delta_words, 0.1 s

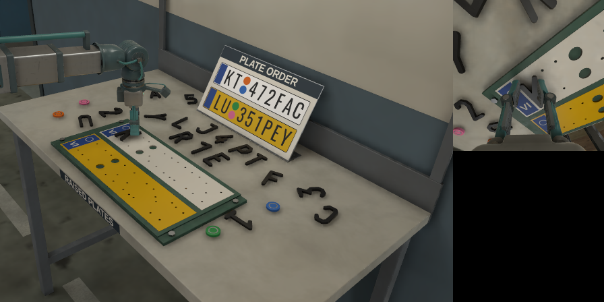R -227 684 1258, 0 100 0, 13 0 -99, 32. Camera 710, 4 51 86, 100 -7 0

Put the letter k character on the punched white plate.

R down 5 close 32
